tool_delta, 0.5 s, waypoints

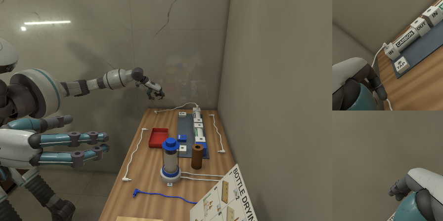R -183 214 348, 63 21 74, 76 -1 -65, 119, tips 21 -14 152, 30 130 154, 6 130 155. L -82 591 1417, 6 98 20, -100 6 1, 13, tips 24 -35 133, 26 -81 135, 8 -55 93. Base. Camera 724, 0 44 90, 100 1 0

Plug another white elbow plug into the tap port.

R500499500500500500500 L488530571497551453501t500500500i500500500m500500500 B500500500
